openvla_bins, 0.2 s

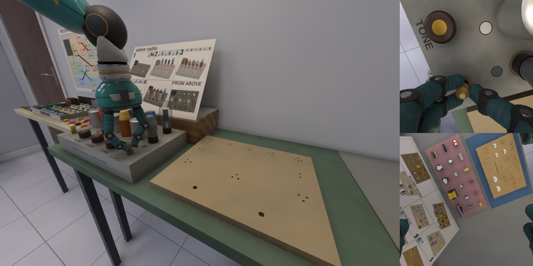R 383 2 -261, 0 92 39, -66 -30 69, 126, tips 0 -75 146, 12 74 147, -12 74 147. L -173 24 365, 0 92 39, 76 -26 60, 3, tips 0 10 145, 12 -11 146, -12 -10 146. Base. Head 49 23. Camera 234, 0 -92 -39

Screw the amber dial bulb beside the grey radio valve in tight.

128 128 128 128 128 128 255 128 128 128 128 128 128 128 128 128 128 129 127 129 208 162 0 128 128 128 128 128 128 128 128 128 128 128 128 128 128
